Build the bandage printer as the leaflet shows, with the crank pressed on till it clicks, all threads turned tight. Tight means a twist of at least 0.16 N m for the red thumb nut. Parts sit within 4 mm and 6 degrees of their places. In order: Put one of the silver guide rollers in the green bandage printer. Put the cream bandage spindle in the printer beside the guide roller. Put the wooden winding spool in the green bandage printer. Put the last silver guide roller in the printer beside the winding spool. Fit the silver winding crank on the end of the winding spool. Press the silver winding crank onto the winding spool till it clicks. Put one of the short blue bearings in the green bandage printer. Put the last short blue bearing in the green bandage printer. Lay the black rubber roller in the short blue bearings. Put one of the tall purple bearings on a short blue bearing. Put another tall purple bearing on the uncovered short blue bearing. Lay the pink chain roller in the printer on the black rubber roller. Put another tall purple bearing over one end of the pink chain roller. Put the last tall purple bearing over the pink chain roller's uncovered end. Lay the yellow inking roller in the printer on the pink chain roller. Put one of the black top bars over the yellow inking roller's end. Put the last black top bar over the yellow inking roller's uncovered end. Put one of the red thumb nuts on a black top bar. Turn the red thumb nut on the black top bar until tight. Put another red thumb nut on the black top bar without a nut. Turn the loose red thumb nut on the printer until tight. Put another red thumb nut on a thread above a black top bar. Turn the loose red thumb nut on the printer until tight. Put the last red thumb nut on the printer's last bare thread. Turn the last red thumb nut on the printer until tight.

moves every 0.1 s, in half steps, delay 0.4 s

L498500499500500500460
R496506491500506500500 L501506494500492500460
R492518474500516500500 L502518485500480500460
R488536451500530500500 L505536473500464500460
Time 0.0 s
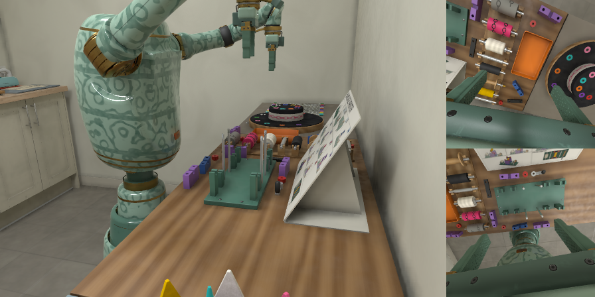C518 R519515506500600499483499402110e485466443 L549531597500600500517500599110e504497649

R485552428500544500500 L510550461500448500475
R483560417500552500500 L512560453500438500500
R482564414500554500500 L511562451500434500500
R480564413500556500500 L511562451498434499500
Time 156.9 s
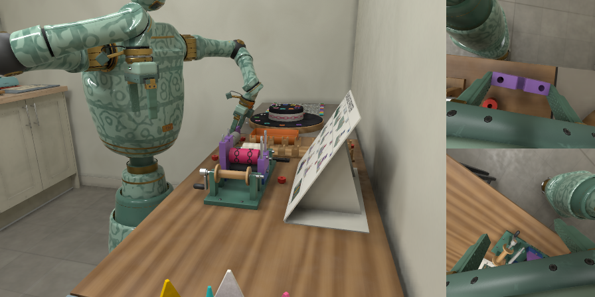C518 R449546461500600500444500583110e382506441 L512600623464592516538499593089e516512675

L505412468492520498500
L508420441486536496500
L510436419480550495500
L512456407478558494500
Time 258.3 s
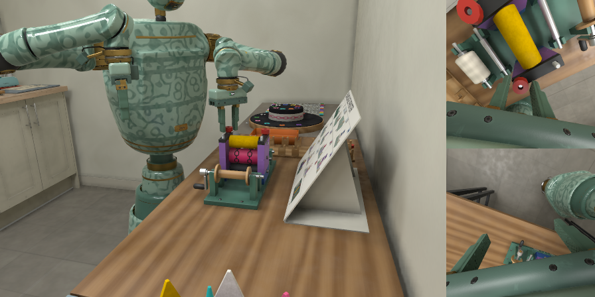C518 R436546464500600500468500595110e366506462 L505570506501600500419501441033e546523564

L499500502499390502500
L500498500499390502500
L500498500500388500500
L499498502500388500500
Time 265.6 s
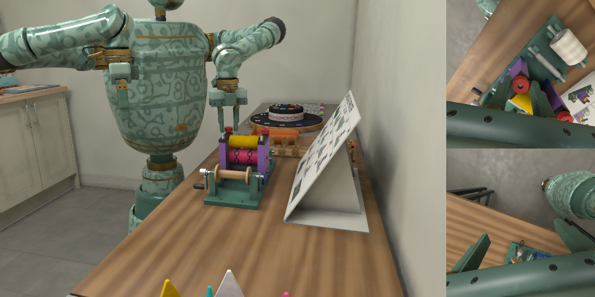C518 R436546464500600500468500595110e366506462 L505570506502600500598498522033e544495562

L502500501500574500492
L502500501500598500500
L502500501501610498500
L502498501501614498500e509546505
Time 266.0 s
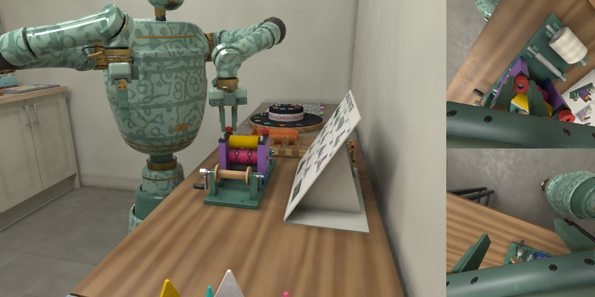C518 R436546464500600500468500595110e366506462 L505570506502600500599498517023e545495562

L502498501501614498500
L502498501501616498500
L503498499501616498500
L503498499501614498500
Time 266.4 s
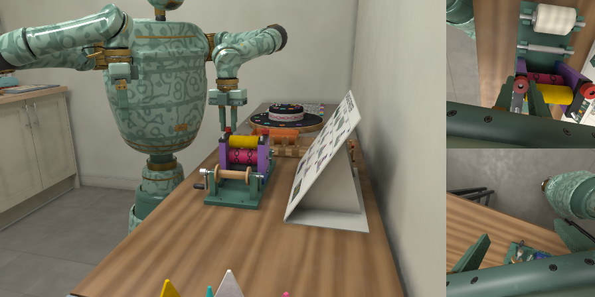C518 R436546464500600500468500595110e366506462 L505570506501600500588499452023e546502563

L503498499501614498500
L503498499499616497500
L503498499498616499500
L503498499500614500500
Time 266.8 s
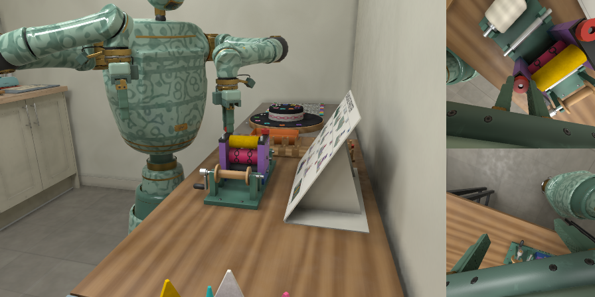C518 R436546464500600500468500595110e366506462 L505570506501600500521500402023e547511564

L503498499499614497500e491540499
L504498498498616499500
L502498497498616499500
L501498498498616499500
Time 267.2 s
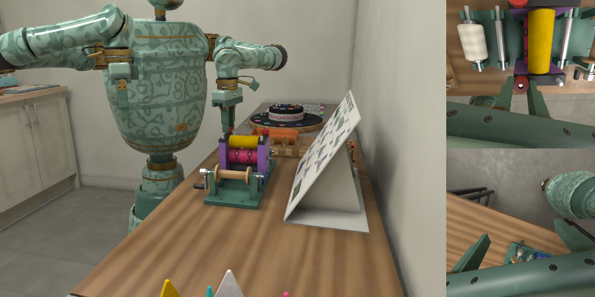C518 R436546464500600500468500595110e366506462 L505570506501600500440500420023e547519565

L501498498500614500500
L502498501501604498500e486534501
L503500502499584497500
L503500502500550500500
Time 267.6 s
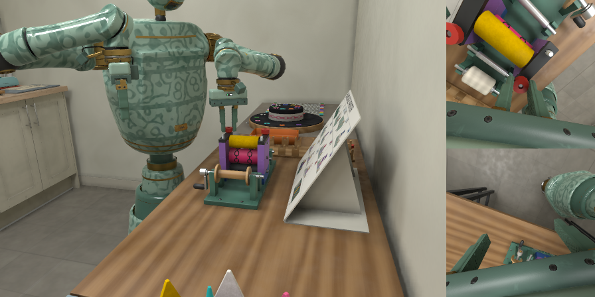C518 R436546464500600500468500595110e366506462 L505570506501600500400501491024e545527565

hold
hold
hold
L503500499499504497518
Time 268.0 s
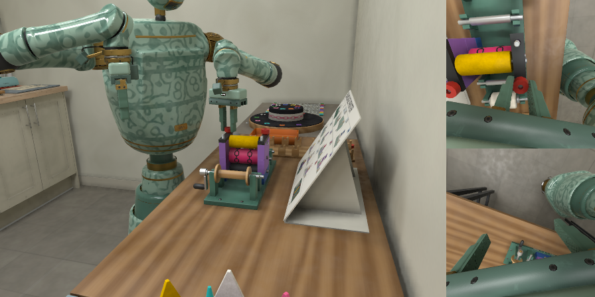C518 R436546464500600500468500595110e366506462 L504570506501600500420501560024e542533565

hold
L500500500500502500500
hold
L497486501
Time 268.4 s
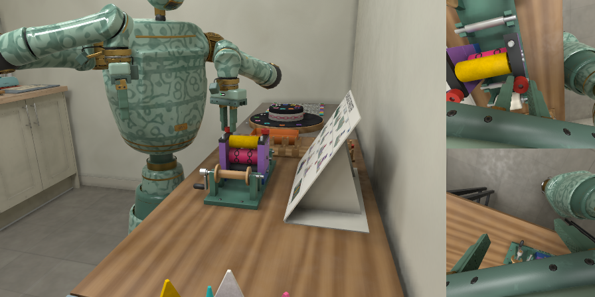C518 R436546464500600500468500595110e366506462 L505570506501600500425500566024e542534565

L497466501
L506456506500492500500
L519458514497480501500
L541476525494460499500
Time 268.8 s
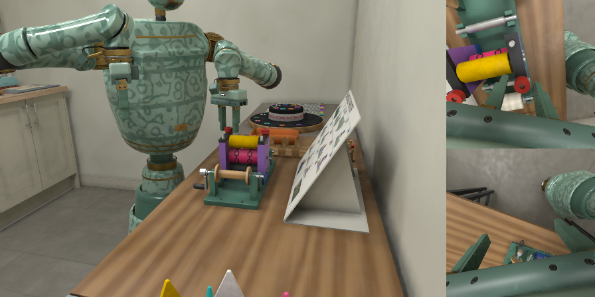C518 R436546464500600500468500595110e366506462 L505570506501600500426501567042e542534565

L563498539491438499500
L580516549489422503500e553510582
L588522556488416504500e551518597
L590522555488412504500e545516603
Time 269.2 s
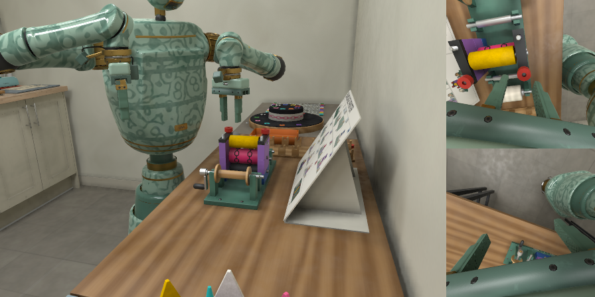C518 R436546464500600500468500595110e366506462 L508562508501600498419502559042e546527565

L590522555487412506500
L590524555486412508500
L592524556485412509500
L592522556484412511500
